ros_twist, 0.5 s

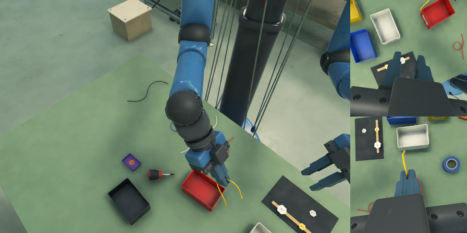R 577 -8 1048, 23 54 -81, 93 -38 1, 1. L 524 191 1080, 26 -43 -86, -86 -52 0, 28. Base. Camera 832 -47 1634, -55 -19 -81, -31 95 0

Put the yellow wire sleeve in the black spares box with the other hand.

right_twist: {linear: {x: 0.000, y: 0.000, z: 0.000}, angular: {x: 0.00, y: 0.00, z: 0.00}}
right_gripper: {position: 0.000}
left_twist: {linear: {x: 0.000, y: 0.000, z: 0.000}, angular: {x: 0.00, y: 0.00, z: 0.00}}
left_gripper: {position: 0.028}
cmd_vel: {linear: {x: 0.072, y: 0.081}, angular: {z: 0.043}}
